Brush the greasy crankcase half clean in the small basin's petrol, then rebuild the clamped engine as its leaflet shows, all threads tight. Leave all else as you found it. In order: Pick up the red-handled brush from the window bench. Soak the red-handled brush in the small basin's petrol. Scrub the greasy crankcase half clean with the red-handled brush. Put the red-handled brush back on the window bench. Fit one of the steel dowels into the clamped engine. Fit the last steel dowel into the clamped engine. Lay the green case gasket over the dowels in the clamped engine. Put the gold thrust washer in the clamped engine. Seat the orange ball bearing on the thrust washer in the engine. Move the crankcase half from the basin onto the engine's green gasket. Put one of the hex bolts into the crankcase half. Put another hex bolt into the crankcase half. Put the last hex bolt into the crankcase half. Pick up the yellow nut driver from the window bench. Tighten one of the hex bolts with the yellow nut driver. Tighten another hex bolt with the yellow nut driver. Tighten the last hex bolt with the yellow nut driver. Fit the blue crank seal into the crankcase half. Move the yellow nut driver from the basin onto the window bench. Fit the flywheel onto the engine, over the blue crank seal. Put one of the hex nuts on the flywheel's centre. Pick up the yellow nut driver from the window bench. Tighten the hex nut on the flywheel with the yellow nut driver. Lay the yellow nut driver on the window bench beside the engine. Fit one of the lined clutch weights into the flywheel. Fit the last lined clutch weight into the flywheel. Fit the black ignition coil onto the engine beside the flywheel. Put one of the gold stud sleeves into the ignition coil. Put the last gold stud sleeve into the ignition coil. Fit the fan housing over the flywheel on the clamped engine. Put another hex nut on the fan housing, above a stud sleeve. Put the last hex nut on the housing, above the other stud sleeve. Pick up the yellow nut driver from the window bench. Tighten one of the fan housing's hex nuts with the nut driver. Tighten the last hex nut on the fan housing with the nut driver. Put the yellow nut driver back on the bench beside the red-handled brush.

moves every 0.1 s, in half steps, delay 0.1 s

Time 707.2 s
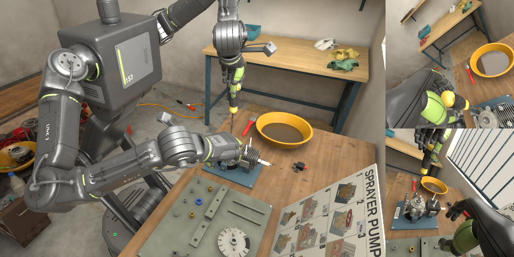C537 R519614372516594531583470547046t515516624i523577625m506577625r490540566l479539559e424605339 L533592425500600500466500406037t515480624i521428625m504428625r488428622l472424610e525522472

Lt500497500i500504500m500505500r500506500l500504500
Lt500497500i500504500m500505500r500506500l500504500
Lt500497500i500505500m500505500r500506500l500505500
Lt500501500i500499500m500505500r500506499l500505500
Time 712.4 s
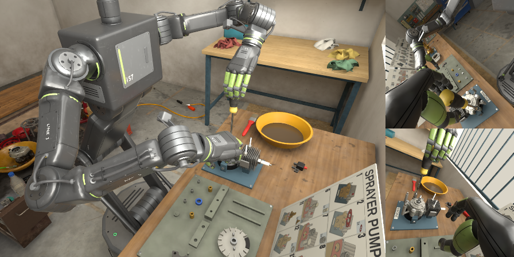C537 R519614372516594531583470547046t515516624i523577625m506577625r490540566l479539559e423605339 L533592425501600501551498586047t515484624i521423626m504423626r488422621l472420609e544555518

L498498500500416500500
L498498502500416500500
L498498502500418500500
L498498500500418500500e492454477
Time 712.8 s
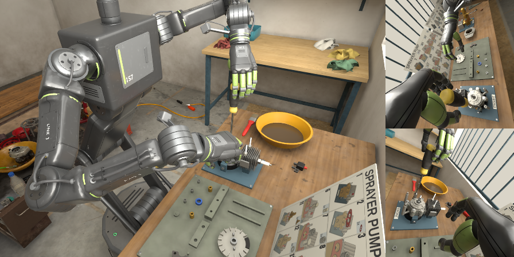C537 R519614372516594531583470547046t515516624i523577625m506577625r490540566l479539559e424605339 L533592425501600501487499599047t515484624i521423626m504423626r488422621l472420609e540545525

L498500500500414500500
L498498500500408500500
L500498500500404498500e492452421
L500498500502402498500
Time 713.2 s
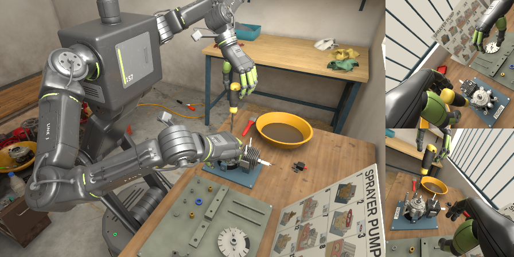C537 R520614372516594531583470547046t515516624i523577625m506577625r490540566l479539559e424605339 L533592425500600500429500571047t515484624i521423626m504423626r488422621l472420609e539536516

L500498502502402500500e480458401
L500498502500402500500e472458405
L500496502500400498500
L498498504502400500500e469480412
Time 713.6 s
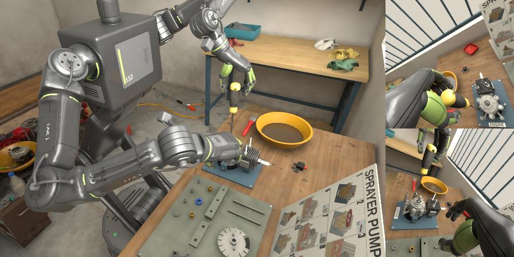C537 R519614372516594531583470547046t515516624i523577625m506577625r490540566l479539559e424605339 L533592424500600499400500505047t515484624i521423626m504423626r488422621l472420609e535526496

L498500504502402500500e464478422
L500498502502402500500
L500496504500404500500e472494441
L500498504500416500500e473492453
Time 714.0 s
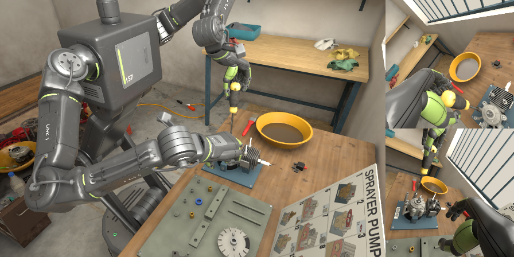C537 R519614372516594531583470547046t515516624i523577625m506577625r490540566l479539559e424605339 L533592424500600500424500435047t515484624i521423626m504423626r488422621l472420609e528522479

L498496504500434500500
L498498504500460500500
L500500504
hold
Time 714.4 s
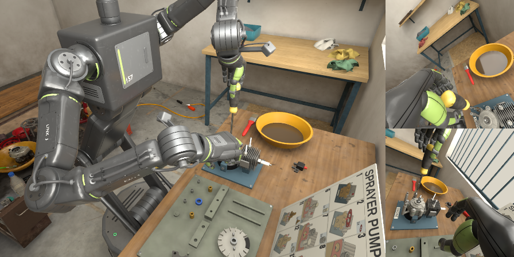C537 R519614372516594531583470547046t515516624i523577625m506577625r490540566l479539559e424605339 L533592425500600500466500406047t515484624i521423626m504423626r488422621l472420609e525522473

hold
Lt500497501i500504500m500504500r500503500l500503500
Lt500495501i500506500m500506500r500504500l500504500
Li500506499m500506499r500505500l500504500
